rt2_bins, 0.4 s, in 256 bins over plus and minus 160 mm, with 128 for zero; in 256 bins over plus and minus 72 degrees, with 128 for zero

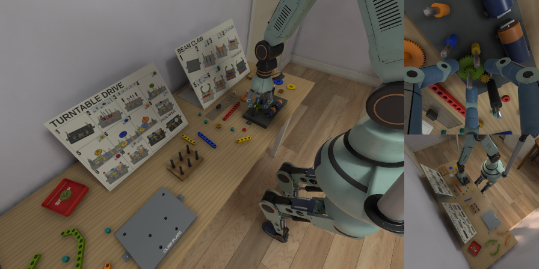R 348 -82 776, 0 0 -100, -46 89 0, 39, tips 0 -28 147, 24 14 147, -24 14 147. Base. Camera 108 572 1355, 44 -48 -76, -79 -62 -6

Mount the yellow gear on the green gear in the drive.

0 128 127 162 128 128 128 184 128 128 128 128 128 128 128 128 128 128 128 128
